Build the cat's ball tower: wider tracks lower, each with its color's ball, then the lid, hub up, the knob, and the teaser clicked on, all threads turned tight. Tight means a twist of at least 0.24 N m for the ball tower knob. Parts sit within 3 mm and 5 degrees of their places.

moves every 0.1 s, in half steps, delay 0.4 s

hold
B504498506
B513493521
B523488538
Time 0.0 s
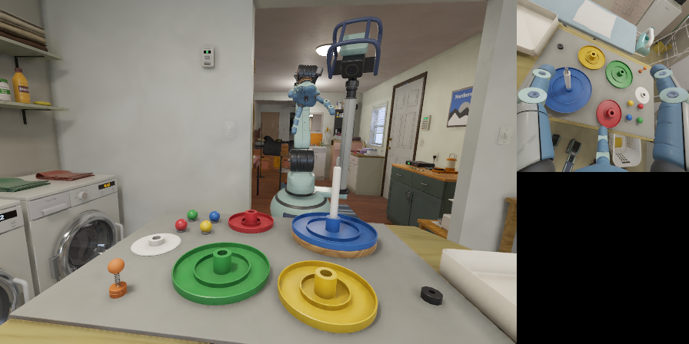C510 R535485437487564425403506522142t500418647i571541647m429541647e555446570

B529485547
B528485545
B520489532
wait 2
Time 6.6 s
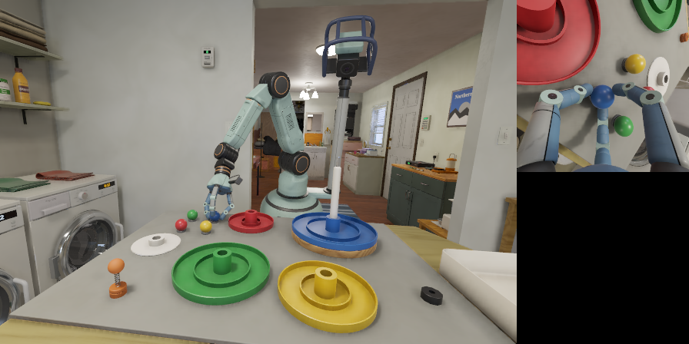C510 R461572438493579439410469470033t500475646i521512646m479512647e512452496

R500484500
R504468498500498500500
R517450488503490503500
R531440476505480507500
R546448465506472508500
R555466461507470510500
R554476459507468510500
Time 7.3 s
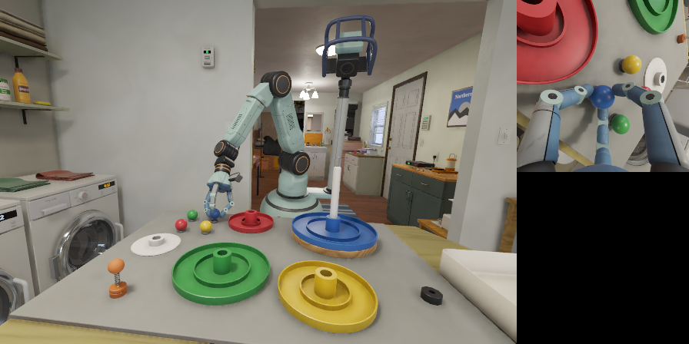C510 R462569438493579439410469470032t500475646i521512646m479512646e514451497

R557478460505466511500
R556482463505468511500
R556484463505468511500
R558488462505466511500
R557492465505468511500
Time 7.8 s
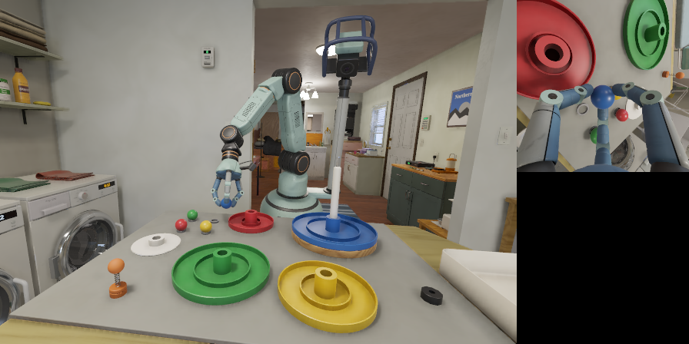C510 R474557429501582443423464447032t500475646i521512646m479512646e525447501

R557494466505468511500
R559496466505466511500
R559500466504466509500
R560504467504468509500
R561504469504468509500
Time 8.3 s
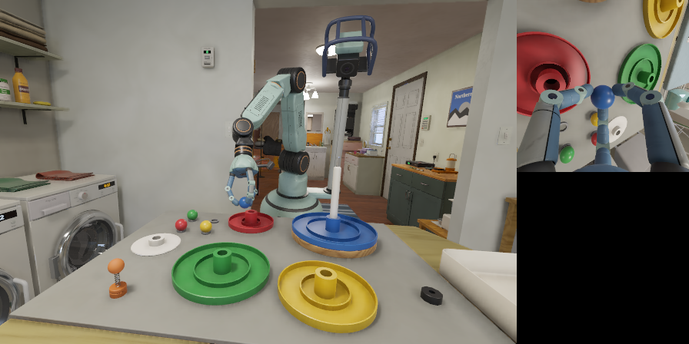C510 R490554419508586449448460425032t500475646i521512646m479512646e530446501

R562506471502468510500
R562508471502468510500
R563510470502466510500
R562510473502466510500
R564512472502466510500
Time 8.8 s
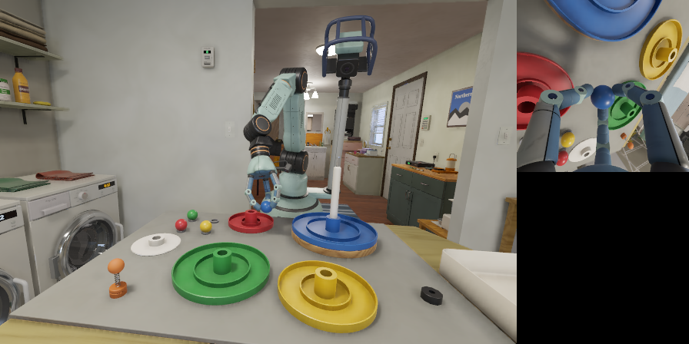C510 R507554410514589457478460411032t500475646i521512646m479512646e532447498

R565512474502466510500
R561514476502468510500
R550510480501476508500
R536508487502482504500
R517504493
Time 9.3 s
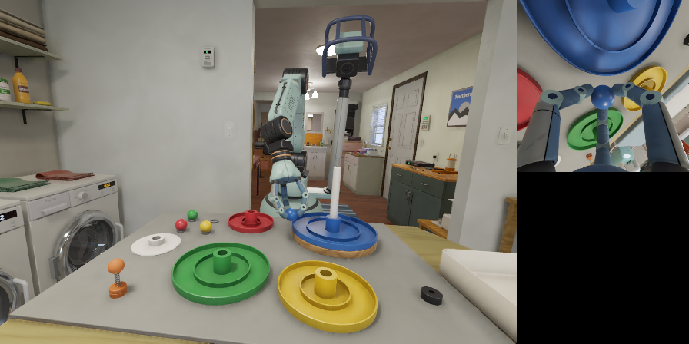C510 R524557402517592464511462408032t500475646i521512646m479512646e534449492

hold
R500498500
hold
hold
hold
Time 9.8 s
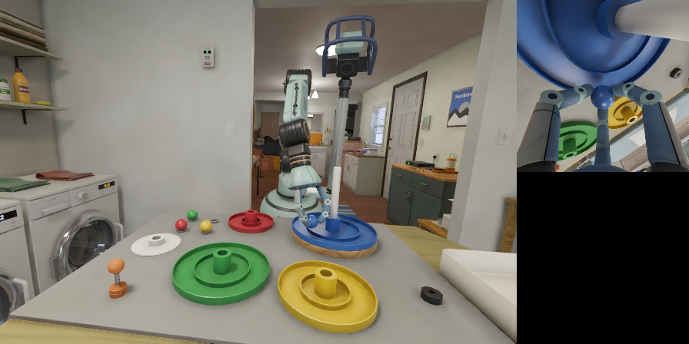C510 R536559398518593470532465412032t500475646i521512646m479512646e536451487

R500512500
R498522501
R498522501
R501520502
R500518500
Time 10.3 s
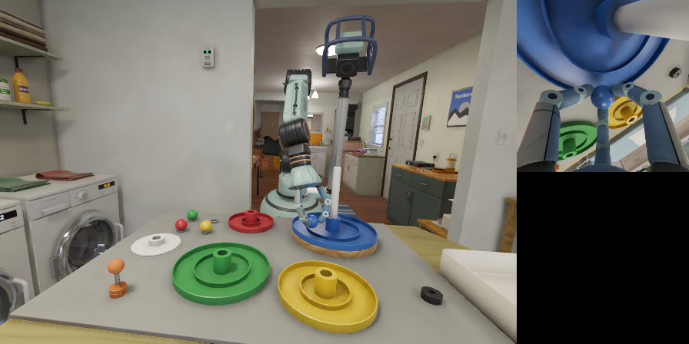C510 R536559398519593469532465412032t500475646i521512646m479512646e536451487

R500516500
hold
R500502500
hold
hold
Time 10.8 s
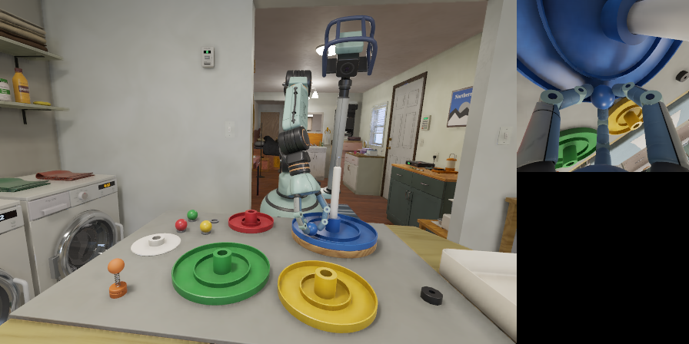C510 R536565398519593469532465412032t500475646i521512646m479512646e535453484

Rt500504499i495497498m505497498
R500498500t500501500i499500500m501500500
Rt500498500i502501500m498501500
Rt500496500i504502500m497502500
Rt500496500m497502500
Ri503502500m497502500
Rm497501500
R500494500t500492500i508505500m492504500
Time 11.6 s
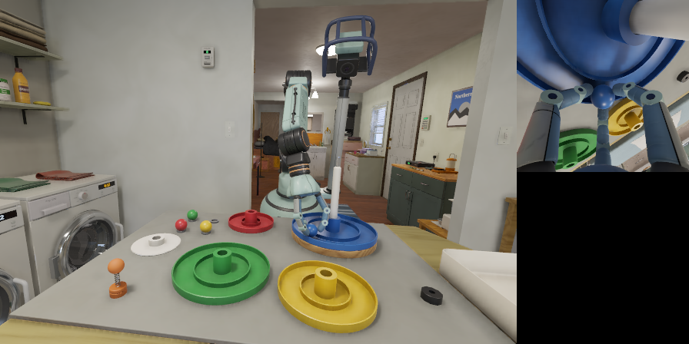C510 R536566398519593469532465412035t500474647i522513647m478513647e535453484

R499482503t500489500i510506500m490506500
R494462502t500490500
R486434502498500501500m495503500
R469432494496502502500
R441466474493506499500
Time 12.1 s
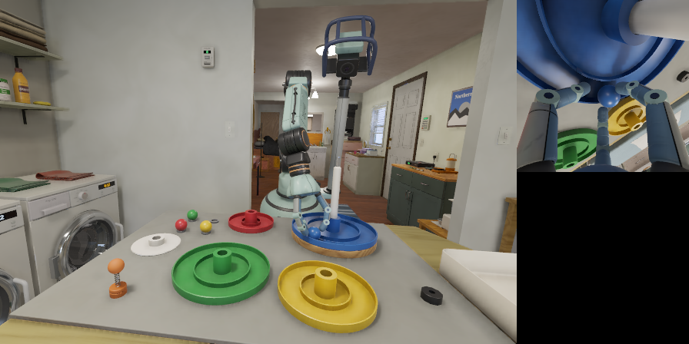C510 R536565398519593469532465412046t500469647i527515647m473516647e535453484

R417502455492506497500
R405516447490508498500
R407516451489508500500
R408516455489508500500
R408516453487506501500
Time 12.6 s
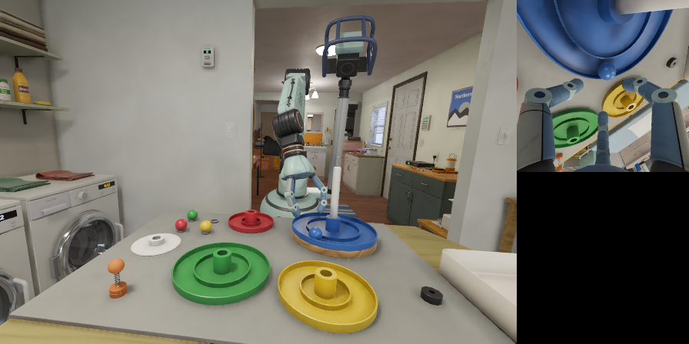C510 R528552396518592466530462413066t500459647i536520647m465521647e534450489

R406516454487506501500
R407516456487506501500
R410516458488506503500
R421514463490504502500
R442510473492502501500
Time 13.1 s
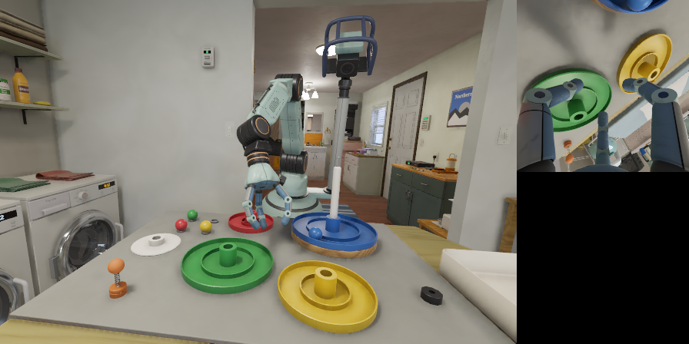C510 R503556382517588457524454415066t500459647i536520647m465521647e524459478

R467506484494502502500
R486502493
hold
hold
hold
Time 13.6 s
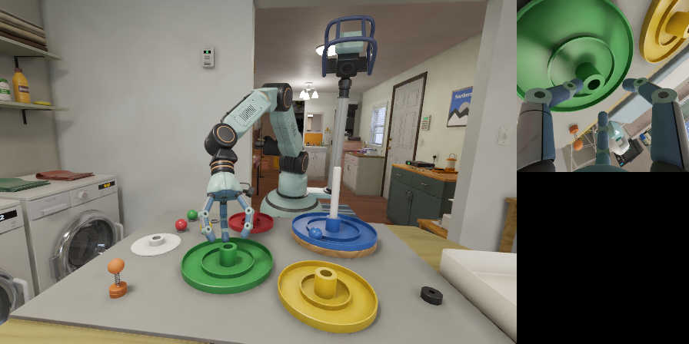C510 R480560371515584448521446418066t500459647i536520647m465521647e513469469

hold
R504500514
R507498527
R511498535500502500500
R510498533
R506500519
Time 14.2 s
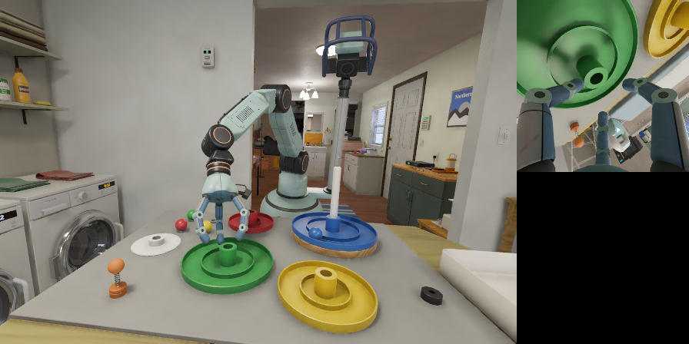C510 R479560371513584447521445419066t500459647i536520647m465521647e512470469

hold
hold
R500500500
hold
hold
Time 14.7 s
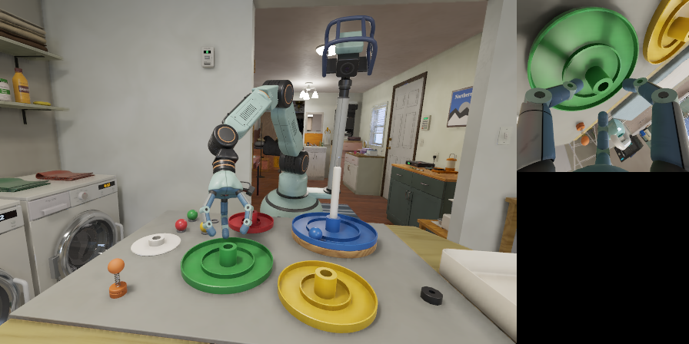C510 R481560378513584447521445419066t500459647i536520647m465521647e514465474

hold
R501512497t500505500i496498500m504497500
R502524495
R503532492t500505500i496498500m505497500
R502534490t500505500i496497500m505497500
R501530493t500505500i496497500m505497500
R500520496t500505500i496497500m505497500
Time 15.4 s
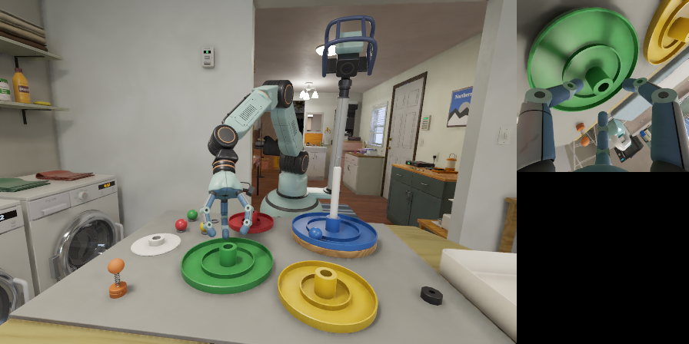C510 R481561378513584447521445419064t500460647i535520647m465520647e514465473

R501510497t500505500i495498500m505497500
Rt500505500i495498500m501500500
Rt500505500i495498500
Rt500505500i500500499
Rt500505500i501500500
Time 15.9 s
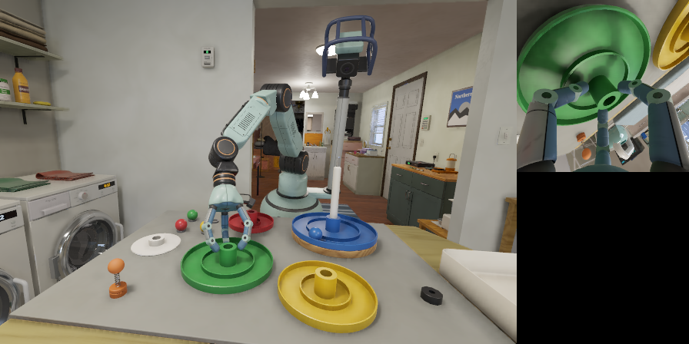C510 R481569376513584447521445419048t500468647i529516647m472516647e512469469

Rt500505500
Rt500505500
Rt500505500
Rt500503498i495498498m505497498
Rt500503497i492496497m508495497
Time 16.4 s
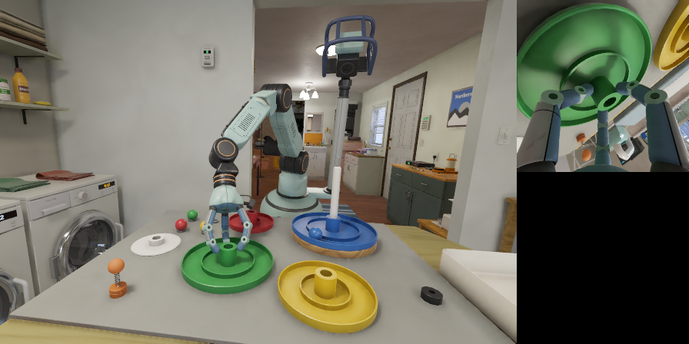C510 R481569375513584447521445419041t500476647i527515647m473516647e512469469

Rt500502498i493496498
Rt500504498i493497498
R500496500t500505498i492497498m508496497
R500484500
R503466501
R515442509502498499500m508497498
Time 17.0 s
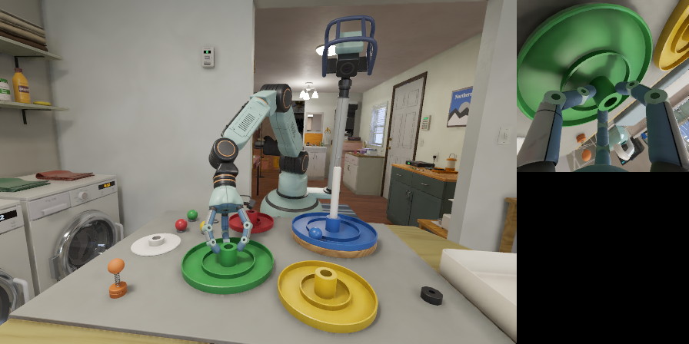C510 R481569375513584447521445419037t500479646i526514646m474514646e512469469

R533424516502494499500m509497498
R551418522502492499500t500506498i491497497m510496497
R561420526502490499500t500507497i489496496m511495496
R562424528503490501500m512495496
R560422528503490501500
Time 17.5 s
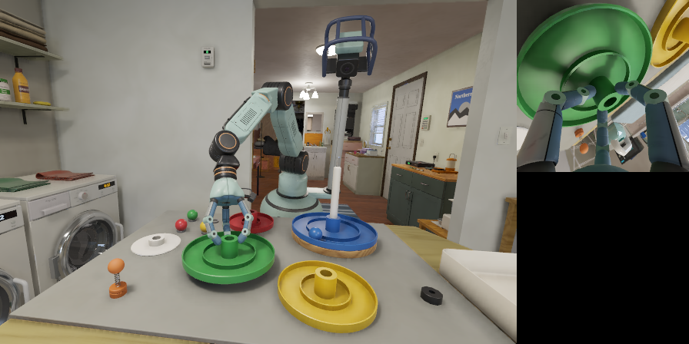C510 R483562376513584447521446419037t500480646i526514646m474514646e514466472

R560418528502490499500
R556418528502490499500
R556418528503490501500
R556418528503490501500
R558418527502490499500
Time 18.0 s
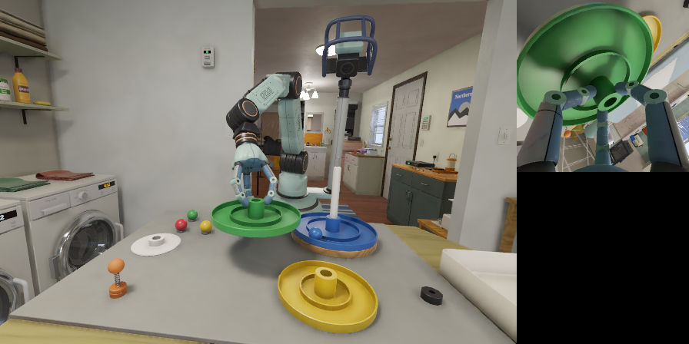C510 R498540383517585450528447420036t500480645i525514646m474514646e525454485

R556418528502490499500
R559420531503488501500
R563426534503486501500
R568432536502486499500
R571442539504484498500
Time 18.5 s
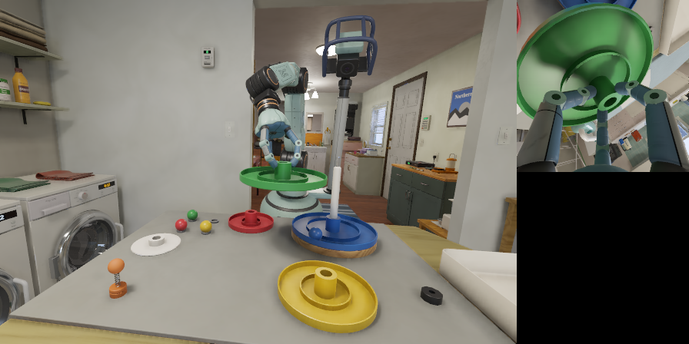C510 R514518391521586453535449422036t500480645i525514646m474514646e534447499

R577460543504482500500
R583478547503480501500
R580508548503480501500
R571530543503482501500
R550530530503486501500
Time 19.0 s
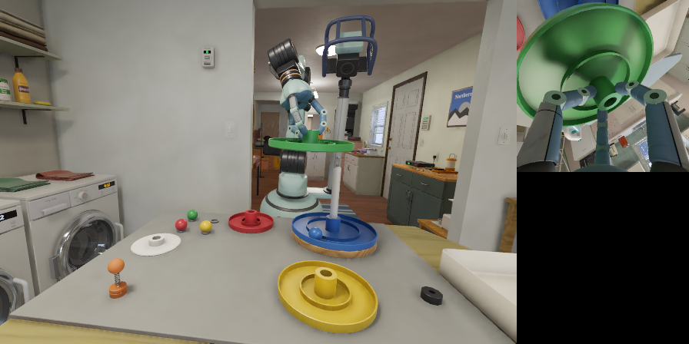C510 R532499401526587458545451426036t500480645i525514646m474514646e539443511

R532522519502492499500
R515512509
R503502503500498500500t500506498i488496496m513496496
hold
hold
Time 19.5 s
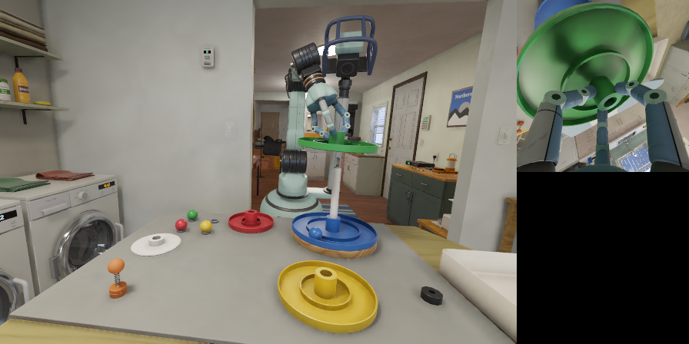C510 R552501413530589465558454433036t500480645i525514646m474514646e540441521

R500500500
hold
hold
R500512500496500495500
R498526501490500491500
R496538502i488497496
